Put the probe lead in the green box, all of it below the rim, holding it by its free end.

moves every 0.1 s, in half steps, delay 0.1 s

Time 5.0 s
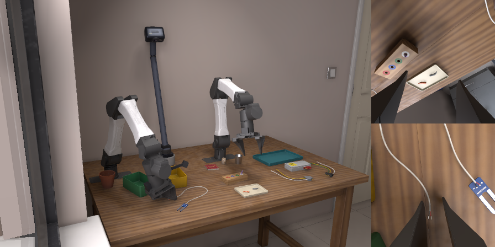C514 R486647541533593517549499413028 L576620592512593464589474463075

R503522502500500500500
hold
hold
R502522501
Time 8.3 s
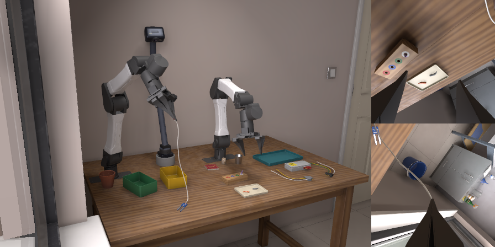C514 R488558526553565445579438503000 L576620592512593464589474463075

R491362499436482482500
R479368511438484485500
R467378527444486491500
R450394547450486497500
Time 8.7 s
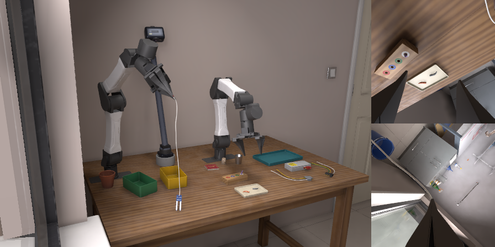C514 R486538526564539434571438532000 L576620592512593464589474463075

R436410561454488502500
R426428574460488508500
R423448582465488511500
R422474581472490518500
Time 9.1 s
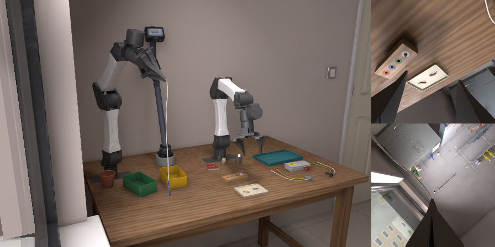C514 R476524535569524431569450552000 L576620592512593464589474463075

R423494579476490523500
R424504577479490527500
R423510575479488527500
R420508575477486526500
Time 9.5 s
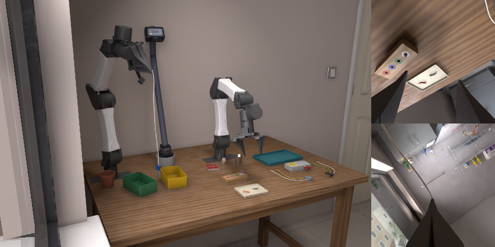C514 R463522549571522433570467563000 L576620592512593464589474463075

R419504577476486523500
R425502578479484518500
R430500572484488511500
R445498558
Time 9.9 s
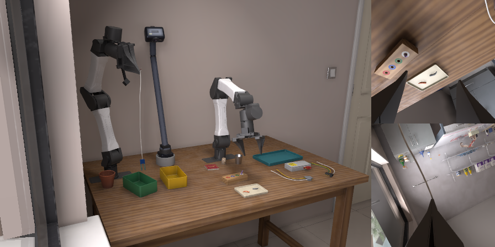C514 R450523561574523436567484572000 L576620592512593464589474463075

R457498542
R471496527497502498500
hold
hold
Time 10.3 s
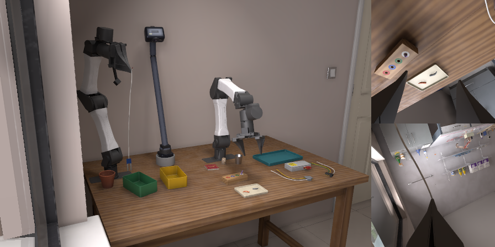C514 R444522567575521437566487574000 L576620592512593464589474463075

hold
hold
R496504500
hold
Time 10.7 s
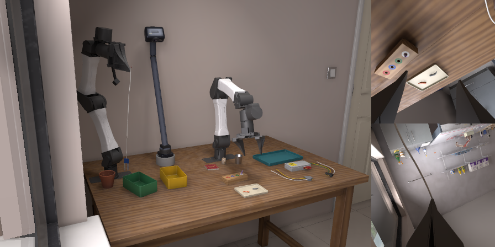C514 R444522568575520437566487574000 L576620592512593464589474463075

hold
hold
hold
hold
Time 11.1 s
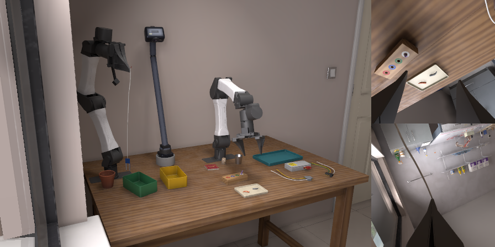C514 R444522568575520437566487574000 L576620592512593464589474463075

hold
hold
hold
hold
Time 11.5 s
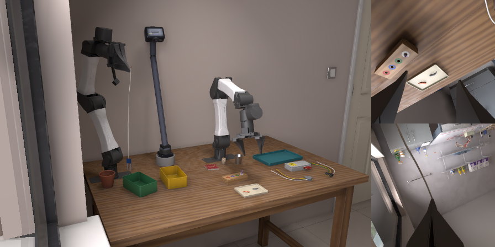C514 R444522568575520437566487574000 L576620592512593464589474463075

hold
hold
hold
hold
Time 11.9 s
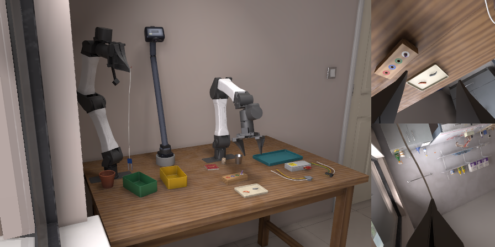C514 R444522568575520437566487574000 L576620592512593464589474463075

hold
hold
hold
hold
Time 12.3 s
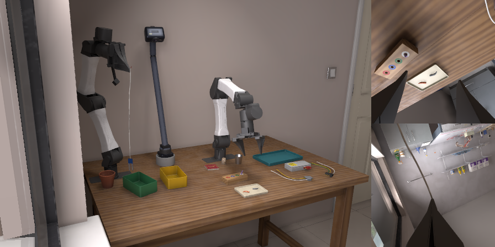C514 R444522568575520437566487574000 L576620592512593464589474463075

hold
hold
hold
hold
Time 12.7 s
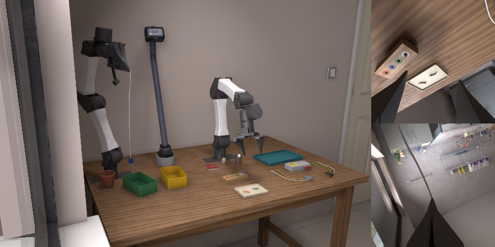C514 R444522568575520437566487574000 L576620592512593464589474463075

hold
R497506501
R494520506504498505500
R494538513509496508500
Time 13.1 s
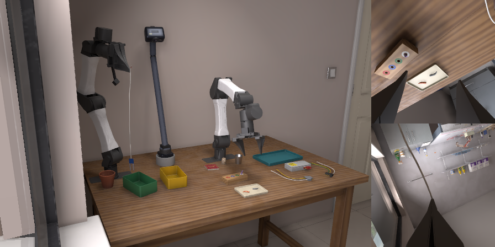C514 R444523568574521437566488574000 L576620592512593464589474463075

R496562518515492514500
R500582523520488517500
R511588524523482519500
R523580516525480516500
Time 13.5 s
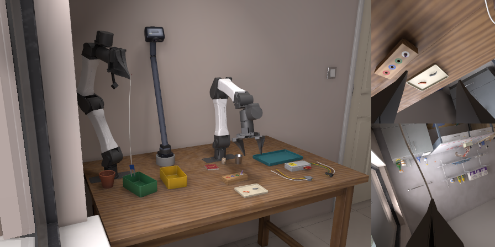C514 R443533571575533443563487576000 L576620592512593464589474463075

R544562501527480514500
R564544488526482511500
R589532475523484512500
R610528467519488512500
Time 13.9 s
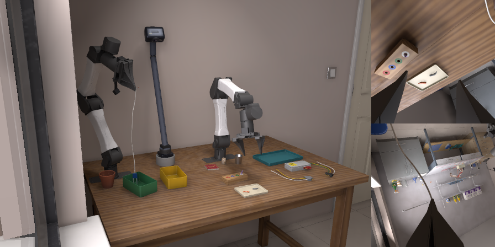C514 R451543570577546456557480580000 L576620592512593464589474463075

R621526457511498512500
R626522453505506510500
R625526450505506510500
R625532450507504511500
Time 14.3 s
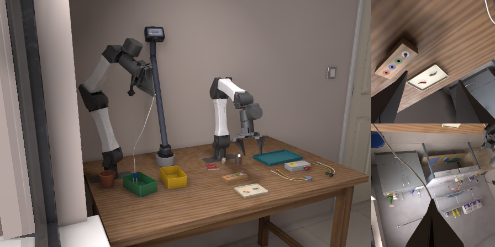C514 R470548563573555460559479578000 L576620592512593464589474463075

R616534454511502509500
R604534461512500507500
R587532467511500505500
R566532470
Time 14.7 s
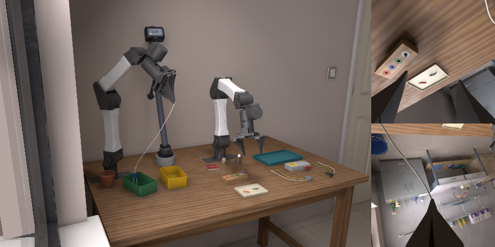C514 R489555556568562462561479576000 L576620592512593464589474463075

R540534470510504504500
R514536473508506505500
R488546478511508512500
R464556482513510517500
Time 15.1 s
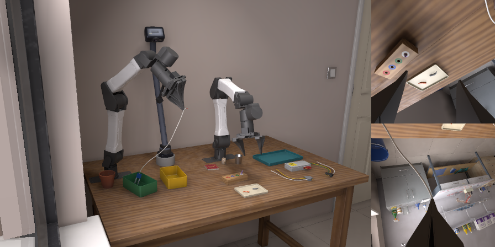C514 R494560552565566462564479574000 L576620592512593464589474463075

R434562485514512523500
R408560492515512526500
R386552495512512526500
R371546495509512524500
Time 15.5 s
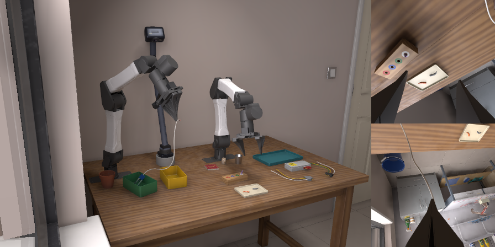C514 R484571548552577463572484568000 L576620592512593464589474463075

R361540501505512519500
R358534508502512515500
R360528521500512514500
R366526534499512513500
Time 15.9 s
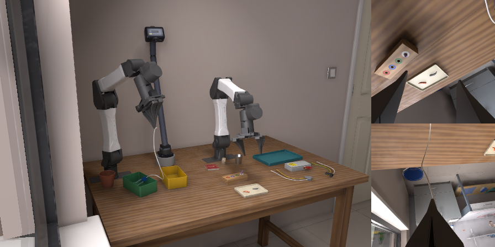C514 R461577547540583461578491561000 L576620592512593464589474463075

R373526548496510510500
R380530560493510507500
R392540565492510505500
R405552566492510505500
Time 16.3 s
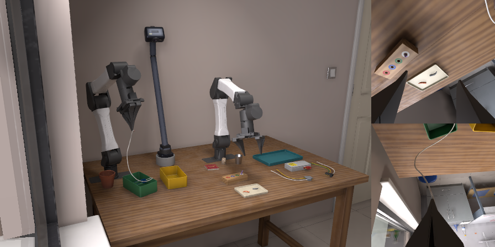C514 R440581555533583455583498556000 L576620592512593464589474463075

R423566560500508507500
R441576553509506512500
R460582538519506514500
R469582530525504516500
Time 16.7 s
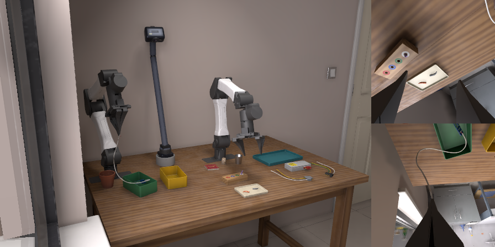C514 R428591564528584454585501553000 L576620592512593464589474463075

R478572520524502515500
R488556516519500512500
R494536510513500506500
hold
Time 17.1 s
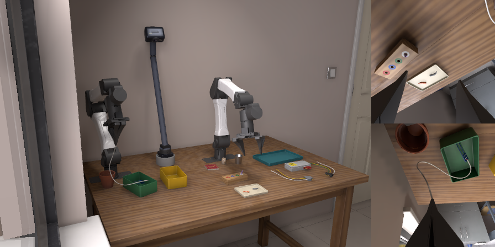C514 R424602567520591464586502552000 L576620592512593464589474463075

hold
hold
hold
hold
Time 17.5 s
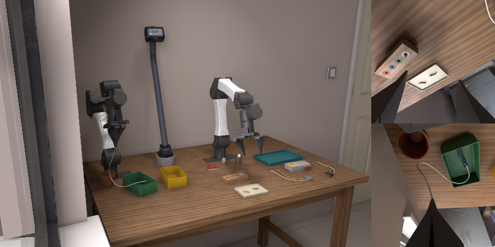C514 R424603567519592465586501551000 L576620592512593464589474463075

hold
hold
hold
hold
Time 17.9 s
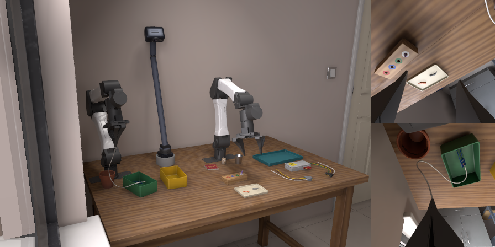C514 R424603567519592465586501551000 L576620592512593464589474463075

hold
hold
hold
hold
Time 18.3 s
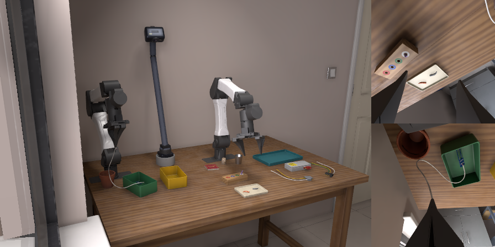C514 R424603567519592465586501551000 L576620592512593464589474463075

hold
hold
hold
hold
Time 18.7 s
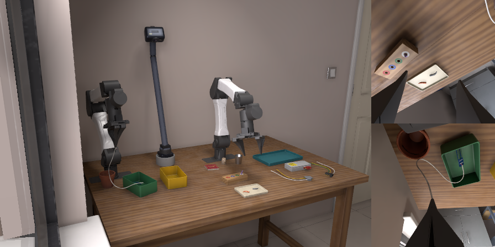C514 R424603567519592465586501551000 L576620592512593464589474463075

hold
hold
hold
hold
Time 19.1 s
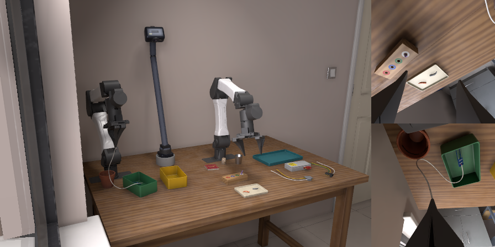C514 R424603567519592465586501551000 L576620592512593464589474463075

hold
hold
hold
R515508502506500499500
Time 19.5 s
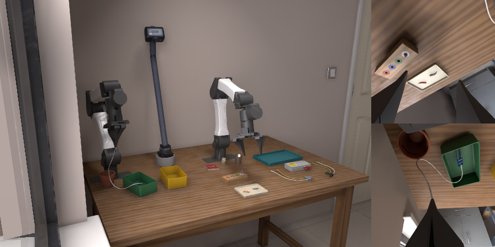C514 R424603567519592465586501551000 L576620592512593464589474463075

R533510504511502497500
R556514504518504497500
R575514504522508495500
R589508508522512495500
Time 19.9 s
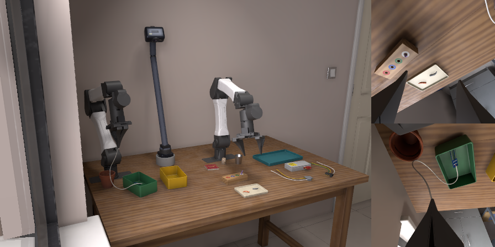C514 R430605569520594472587496550000 L576620592512593464589474463075

R597498511519516493500
R599490515518518490500
R597484518515522488500
R590474518511524486500
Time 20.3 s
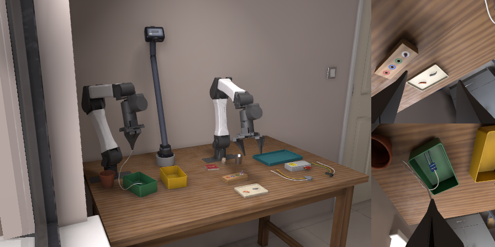C514 R445606571521596482591488540000 L576620592512593464589474463075

R584468517510526485500
R575462511508526484500
R570458506505526484500
R561454500504524486500
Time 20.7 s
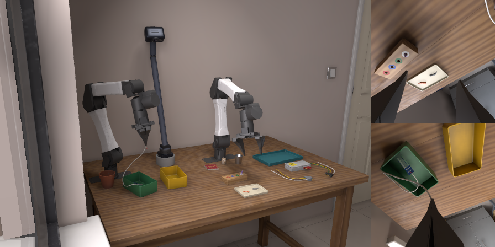C514 R458601574526595484594478525000 L576620592512593464589474463075

R553454495504522486500
R540458492503520488500
R530462490500518488500
R521470492500514493500
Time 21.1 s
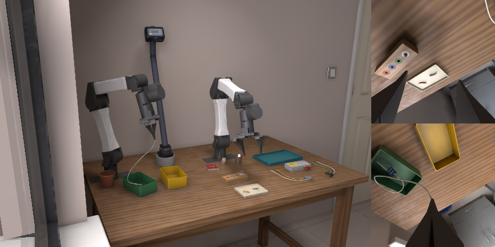C514 R466594573531593482595470512000 L576620592512593464589474463075

R514480492500510496500
R508488495
R504494498
hold
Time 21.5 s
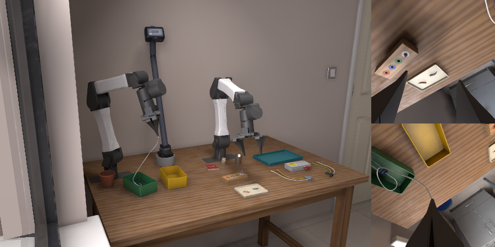C514 R468591572533592481594468507000 L576620592512593464589474463075

hold
hold
hold
hold
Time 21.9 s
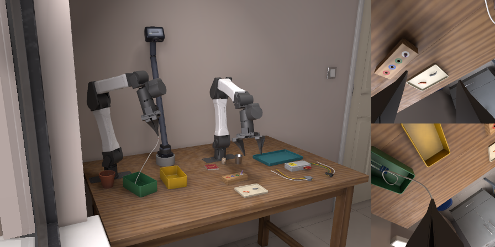C514 R469591572533592481594468507000 L576620592512593464589474463075

hold
hold
hold
hold
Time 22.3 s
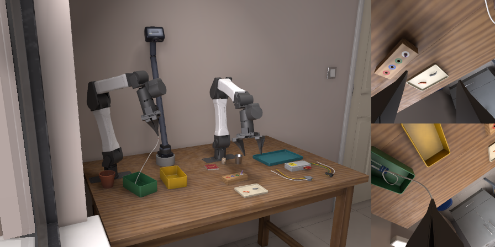C514 R469591572533592481594468507000 L576620592512593464589474463075

hold
hold
hold
hold
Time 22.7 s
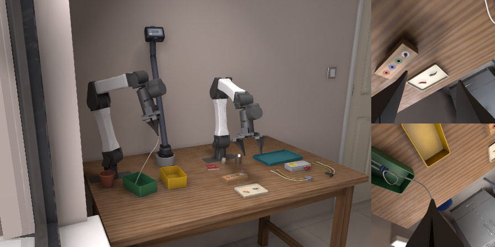C514 R469591572533592481594468507000 L576620592512593464589474463075

hold
hold
hold
hold
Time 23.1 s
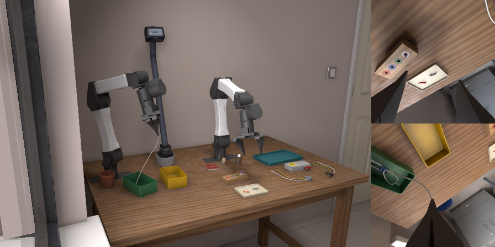C514 R469591572533592481594468507000 L576620592512593464589474463075

hold
hold
hold
hold
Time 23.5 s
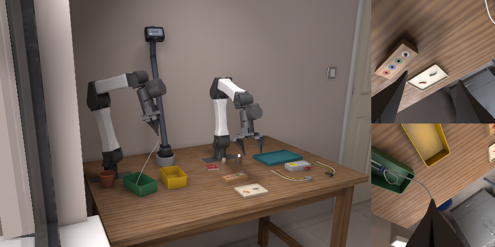C514 R469591572533592481594468507000 L576620592512593464589474463075

hold
hold
hold
hold
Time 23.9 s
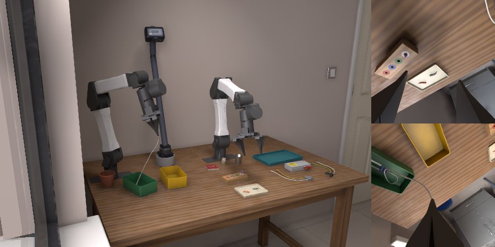C514 R469591572533592481594468507000 L576620592512593464589474463075

hold
hold
hold
hold
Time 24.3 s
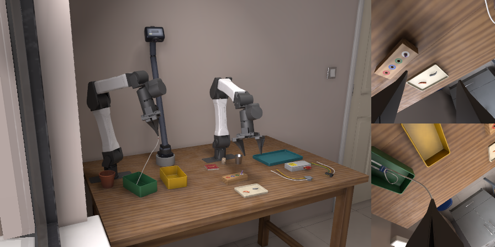C514 R469591572533592481594468507000 L576620592512593464589474463075

R500504496499500502500
R499516490500498504500
R497534482499492509500
R496552472499488513500
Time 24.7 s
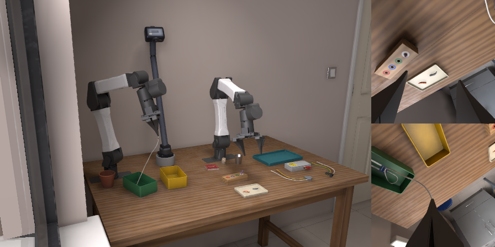C514 R469591571533592481594468508000 L576620592512593464589474463075

R496566469498484515500
R500570469497480512500
R502574473495476508500
R504576474493474507500
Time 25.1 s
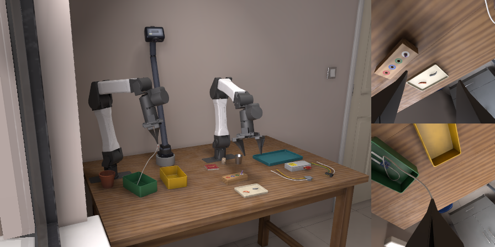C514 R468601566528594482595476518000 L576620592512593464589474463075

R499580478491472506500
R492582479492470509500
R479580480492470509500
R468574480491470511500
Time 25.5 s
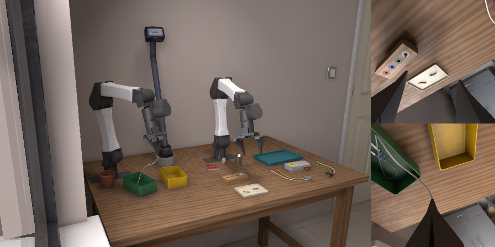C514 R468614563527594481592481535000 L576620592512593464589474463075

R455572481491470511500
R447568483491472511500
R446570485490474508500
R452572489491476506500
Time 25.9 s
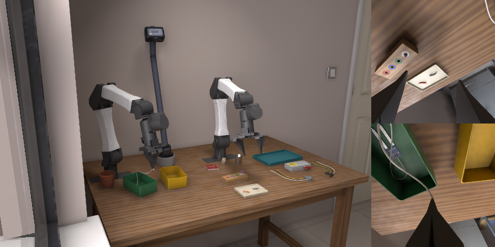C514 R461626560524595481585489551000 L576620592512593464589474463075

R459578494494478506500
R468576499497482505500
R476564501498486503500
R483548504
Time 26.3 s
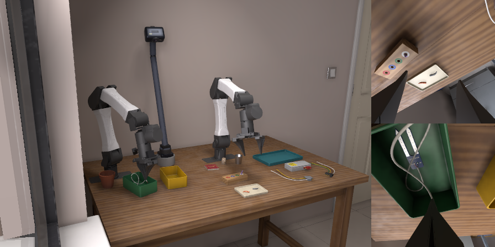C514 R454639559522595480579494561000 L576620592512593464589474463075

R492530502499494502500
hold
hold
hold
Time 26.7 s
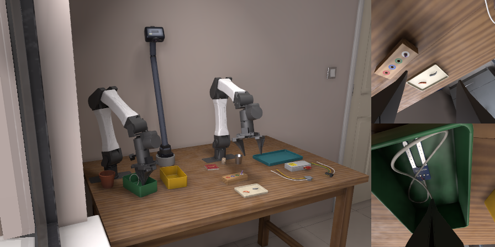C514 R453643558522595480577496564000 L576620592512593464589474463075

R497506501502490497500
R498502499501482494500
R500498496499470490500
R503494492497462486500
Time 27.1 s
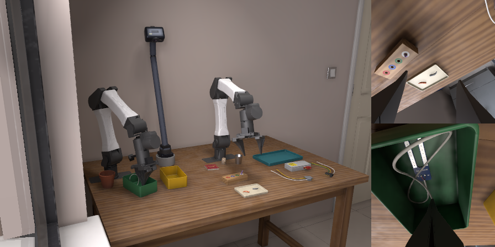C514 R453643558525595482573494568000 L576620592512593464589474463075

R504492490495458485500
R505490489492456486500
R505492492487456490500
R504494493485456493500
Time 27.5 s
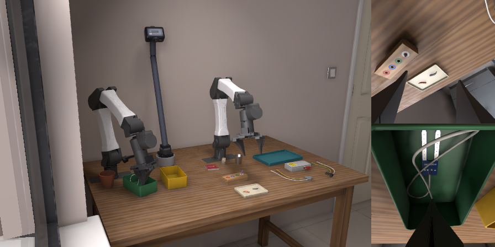C514 R454641557536592487553491584000 L576620592512593464589474463075

R503498495482458498500
R503502495481458500500
R502504497477460502500
R503506499475460506500
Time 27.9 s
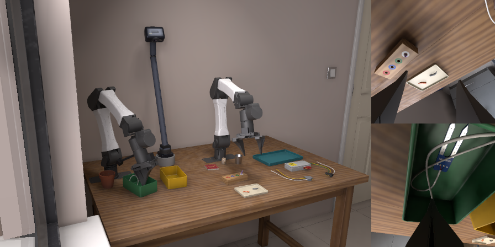C514 R454641556540591487531500595000 L576620592512593464589474463075

R503506499477468507500
R502506497481476507500
R501504498487484506500
hold
